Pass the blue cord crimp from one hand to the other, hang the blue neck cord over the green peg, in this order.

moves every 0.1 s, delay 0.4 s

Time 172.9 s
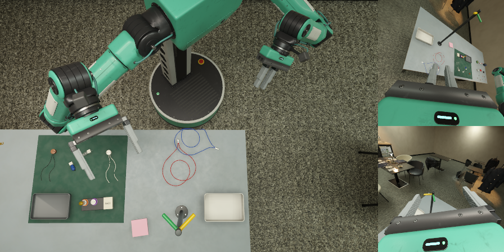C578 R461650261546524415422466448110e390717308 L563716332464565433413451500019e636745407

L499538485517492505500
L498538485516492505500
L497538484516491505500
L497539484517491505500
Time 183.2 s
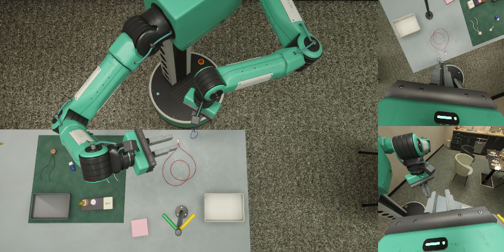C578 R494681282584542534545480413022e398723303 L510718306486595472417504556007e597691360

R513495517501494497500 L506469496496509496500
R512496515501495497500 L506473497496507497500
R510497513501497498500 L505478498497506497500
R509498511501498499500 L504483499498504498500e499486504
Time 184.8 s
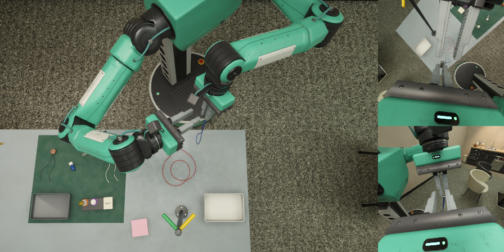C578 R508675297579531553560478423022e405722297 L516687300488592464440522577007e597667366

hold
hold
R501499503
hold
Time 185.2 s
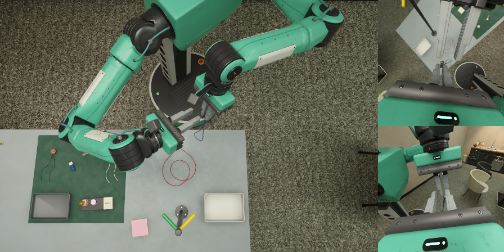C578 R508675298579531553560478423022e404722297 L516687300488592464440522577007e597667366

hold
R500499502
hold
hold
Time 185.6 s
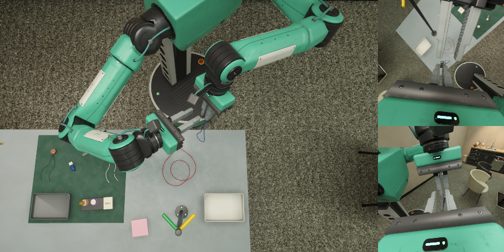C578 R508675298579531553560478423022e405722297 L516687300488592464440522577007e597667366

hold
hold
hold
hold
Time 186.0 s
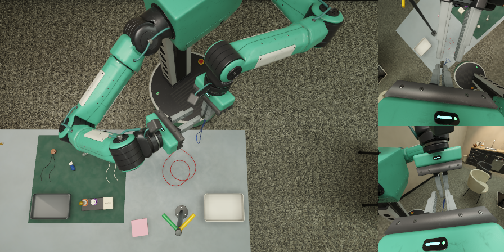C578 R508675298579531553560478423022e405722297 L516687300488592464440522577007e597667366

hold
hold
hold
hold
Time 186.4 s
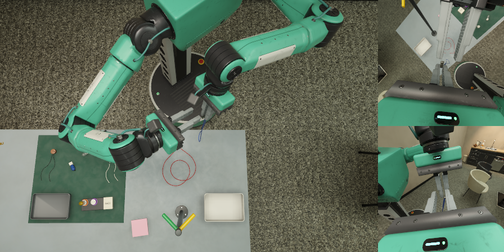C578 R508675298579531553560478423022e405722297 L516687300488592464440522577007e597667366

hold
hold
R501501501
R501503501
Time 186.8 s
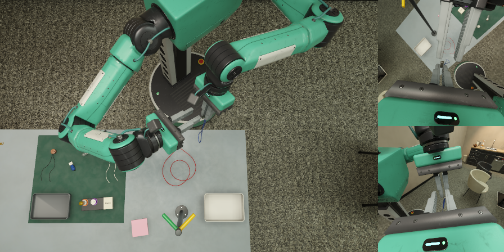C578 R508675298579531553560478423022e405722297 L516687300488592464440522577007e597667366

R502507500
R504509499
R506512499500500499500
R508512500
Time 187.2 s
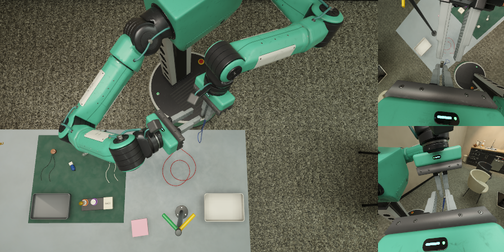C578 R508676298579531553560478423022e405723297 L516687300488592464440522577007e597667366

R509511503
R509508505
R507504505 L500499503
R504501504
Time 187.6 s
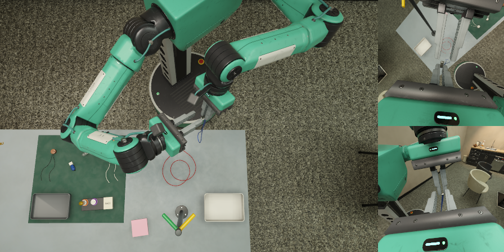C578 R511681297579531553560478423022e405726297 L516687300488592464440522577007e597667366

R502500503
hold
hold
hold
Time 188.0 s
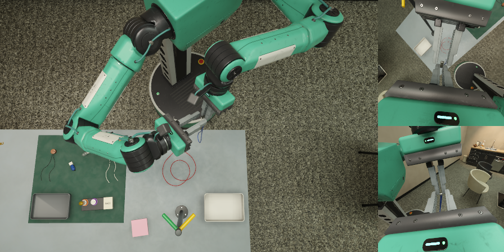C578 R514683298579531553560478423022e406727297 L516687301488592464440522577007e597667366

R500499502500501500478
hold
hold
hold
hold
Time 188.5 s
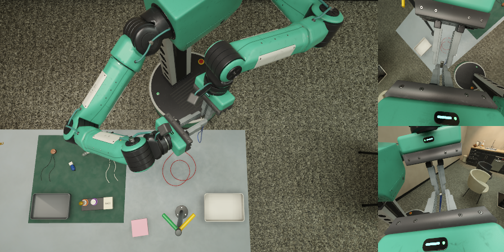C578 R514684298580531552559478423019e406727297 L516687301488592464440522577007e597667366

hold
hold
hold
hold
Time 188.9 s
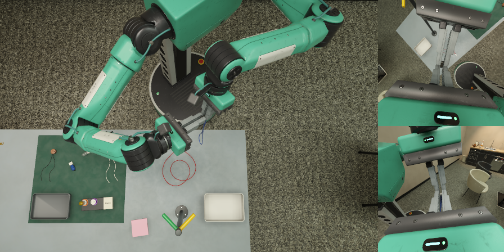C578 R514684298580531552559478423007e406727298 L516687301488592464440522577007e597667366

hold
hold
L500500502500501500538
hold
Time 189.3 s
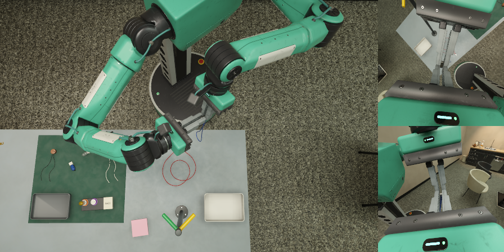C578 R514684298580531552559478423007e406727297 L516687301488592464440522577007e597667366

hold
hold
L501498503
L503498504
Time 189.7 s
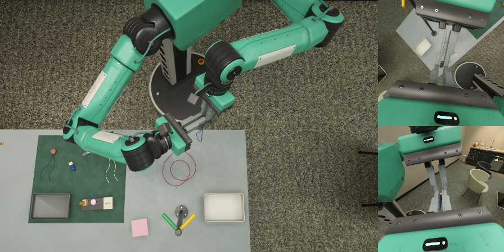C578 R514684298580531552559478422007e406727297 L516687301488592464441522577034e597667366

L505497507
R500497501 L508495513
R500494500499501501500 L510493520500499500500
R500490498499503501500 L509492528
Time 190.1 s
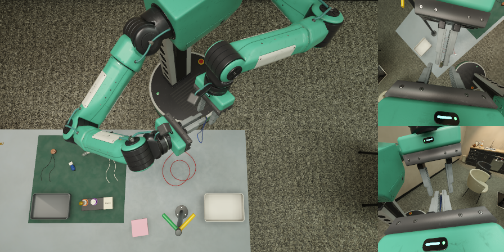C578 R514684298580531552559478422007e406727297 L516687301488592464441522577045e598667366

R500487496499504502500 L507491535500499501500
R500482493500506503500 L501490542500498501500
R500478490499507504500 L496490546501498501500
R499473487499509504500 L489491548501498500500
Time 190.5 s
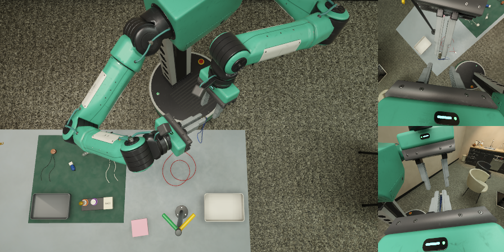C578 R514682297580532550558478422007e406726297 L519685308488592464440522577045e603666369

R498469484499511504500 L485492548502498501500
R497464481499512505500 L481493548502498501500
R496460478498514506500 L481492547502498501500
R495456476498516506500 L482493545501498501500
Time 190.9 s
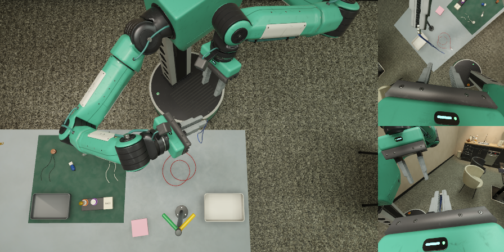C578 R514673292583536542551480417007e407718294 L518681325488592464438521575045e607662373

R493453474498517506500 L484493542501498501500e493474511
R489453473498518505500 L486495535501498501500e494474512
R486453472498518505500 L489495528501498501500
R483455471498519504500 L492497519
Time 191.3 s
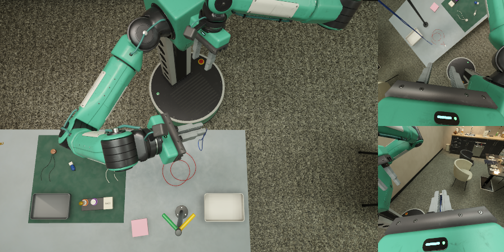C578 R512657282586544525536482409007e413708288 L510679344487593465435519573045e604656374

R481457470498519503500 L495498511
R477459470498519501500 L498499506
R473460471498520500500
R470463472497520500500
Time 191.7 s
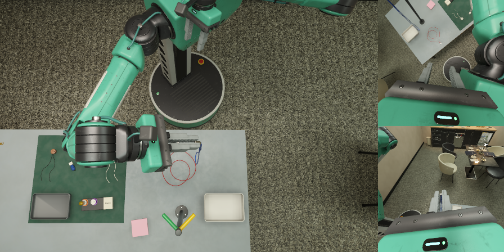C578 R506638270586551503514482403007e422694283 L506677355487593465433518572045e602647378

R468465472497519499500e493473508
R468468473497518498500e489477510
R468471475497517497500
R472476478497515498500
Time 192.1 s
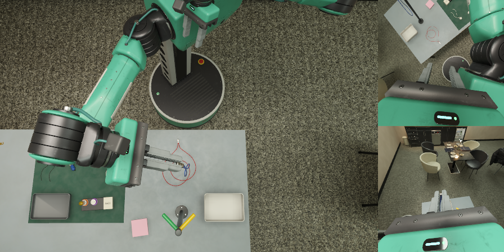C578 R495622257583552478487480403007e425682284 L505677356487593466433518572045e602647378

R475479480497513498500
R478483484498512498500
R481486487498510498500
R484488490498508499500
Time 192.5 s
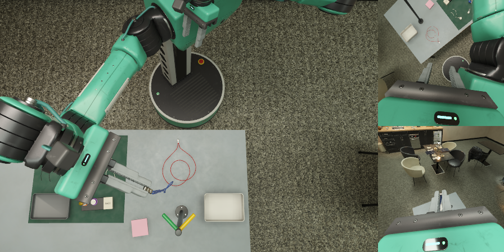C578 R482610246576549458464478409007e423673287 L505677356487593466433518572045e602647378

R488490493498506499500
R492493496499504499500
R496495498
R498497500500501500500
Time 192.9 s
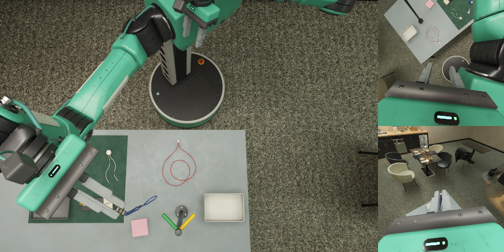C578 R474604240571546446451477416007e422669288 L505677356487593466433517572045e602647378

hold
hold
hold
hold
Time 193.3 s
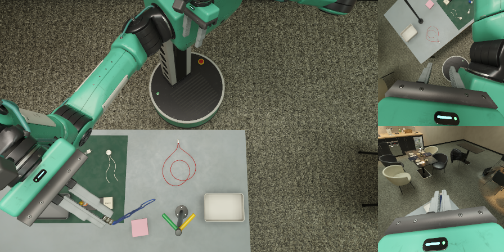C578 R471603237569545443447477418007e422668289 L505677356487593466433518572045e602647378

hold
hold
hold
hold
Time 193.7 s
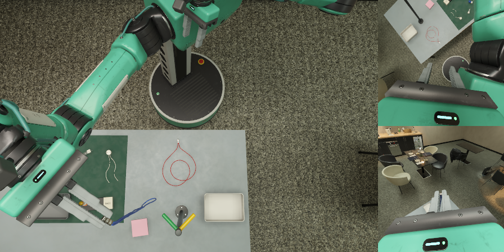C578 R471603237569545443447477418007e422668289 L505677356487593466433518572045e602647378

hold
hold
hold
hold
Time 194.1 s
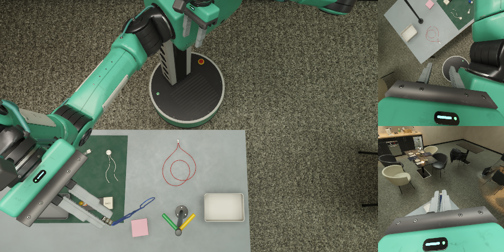C578 R471603237569545443447477418007e422668289 L505677356487593466433518572045e602647378

hold
hold
hold
hold
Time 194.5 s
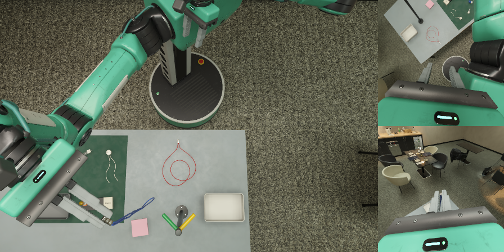C578 R471603237569545443447477418007e422668289 L505677356487593466433518572045e602647378

hold
hold
hold
hold
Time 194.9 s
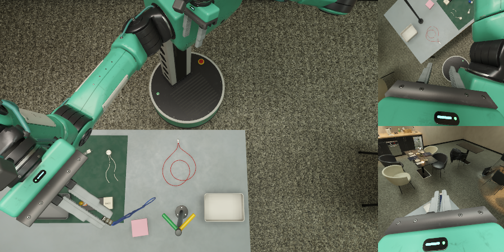C578 R471603237569545443447477418007e422668289 L505677356487593466433518572045e602647378

R502498501
R504499500
R507499497
R510499494
R513501490
R514503489
R515508488
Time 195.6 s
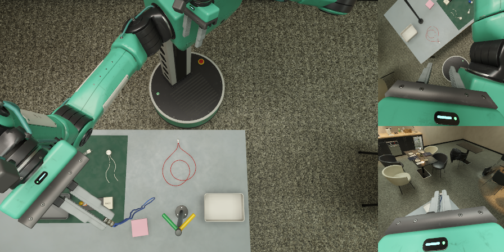C578 R473603236569545443447477418007e423668288 L505677356487593466433518572045e602647378

R515512488500501500500
R515518488501501501500
R515522488502501502500
R515527488503502504500
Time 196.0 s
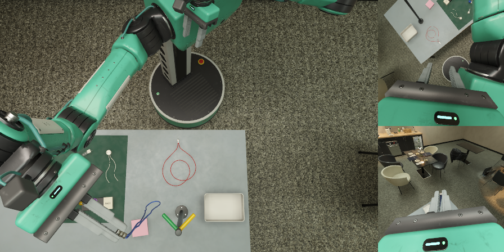C578 R478605231569545443447477418007e426668287 L505677356487593466433518572045e602647378

R515533488504503505500
R513539491505504506500
R509543494506504506500
R505547497507504507500
